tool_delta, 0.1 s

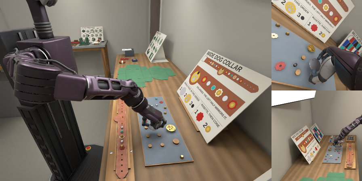R 60 415 440, 0 100 0, 98 0 -18, 22, tips 14 15 91, 14 62 92, 5 37 53, -8 34 48, -18 34 44. Camera 1339, -2 48 88, 100 4 0

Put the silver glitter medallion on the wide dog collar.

R514466499500500519485t500509497i501490497m500501499r499501499l500501499
